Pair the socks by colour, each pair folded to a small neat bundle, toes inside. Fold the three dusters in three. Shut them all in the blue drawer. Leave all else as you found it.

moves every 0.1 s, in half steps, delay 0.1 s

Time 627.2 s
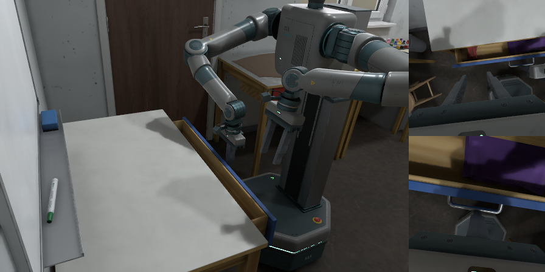C530 R535696530501600500457500590000e497591596 L561640467484598493457500590060e646562432

R443496475
R447496477
R451496478
R452498479
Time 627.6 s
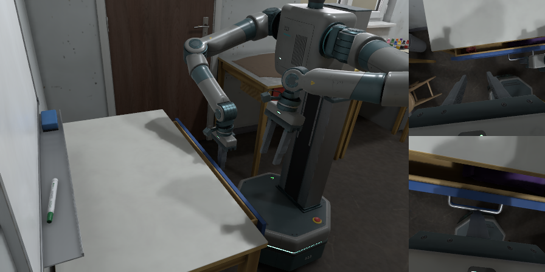C530 R527696526501600500457500590000e497590596 L561640467484598493457500590060e646562432

R454498480
R457498483
R463498486
R468498488
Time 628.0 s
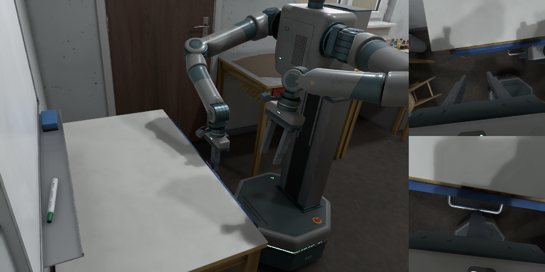C530 R520696523500600500457500590000e497590595 L561640467484598493457500590060e646562432

R474498491
R477498492
R481498494
R485498495
